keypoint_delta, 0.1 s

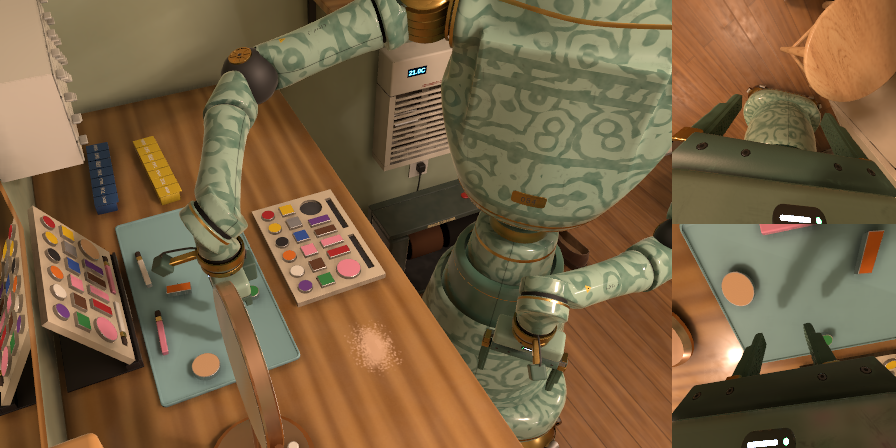R -158 792 605, 1 100 2, -41 -1 91, 53. L 332 965 604, 0 100 0, -93 0 36, 110. Base. Camera 1651, 1 70 71, 100 -1 0

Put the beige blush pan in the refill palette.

R478509458497501498497501498 L500500500 B500500500
